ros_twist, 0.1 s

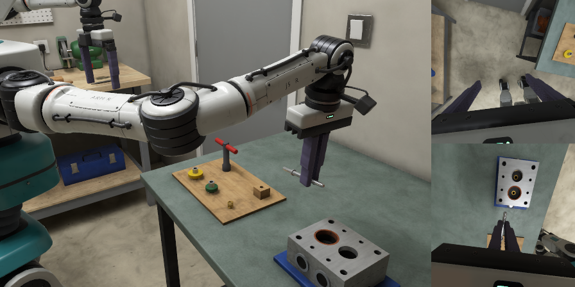R 393 -646 158, 3 9 -100, -92 39 0, 8. L 430 101 254, 0 0 -100, 0 -100 0, 128. Camera -224 -902 535, 70 58 -41, 62 -78 -3

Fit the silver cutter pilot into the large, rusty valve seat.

right_twist: {linear: {x: -0.053, y: -0.035, z: 0.033}, angular: {x: -0.34, y: -0.02, z: 0.13}}
right_gripper: {position: 0.000}
left_twist: {linear: {x: 0.000, y: 0.000, z: 0.000}, angular: {x: 0.00, y: 0.00, z: 0.00}}
left_gripper: {position: 0.128}
